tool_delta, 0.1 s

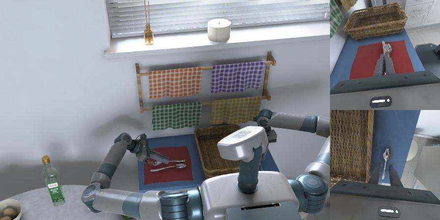R 428 1325 1388, 0 100 0, 100 0 10, 29. L -56 1313 1383, 79 60 8, 10 1 -100, 6. Base. Camera 1364, -3 58 81, 100 5 0

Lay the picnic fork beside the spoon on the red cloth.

R500500514500500500496 L493502504500500500494 B500500500
